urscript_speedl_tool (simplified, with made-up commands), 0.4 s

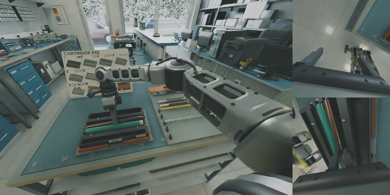R -144 372 320, 11 93 -36, -16 37 91, 15. L -478 204 14, 0 100 0, 91 0 42, 110. Base. Head -25 37. Camera 424, 0 60 80, 100 0 0

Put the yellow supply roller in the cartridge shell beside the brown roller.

right: speedl(in_tool([-0.001, 0.000, 0.001, 0.00, 0.00, -0.01]), a=5)
right: rq_move(185)
left: speedl(in_tool([0.000, 0.000, 0.000, 0.00, 0.00, 0.00]), a=5)
left: rq_move(0)
set_base([0.000, 0.000, 0.000])
set_head([0.00, 0.00])
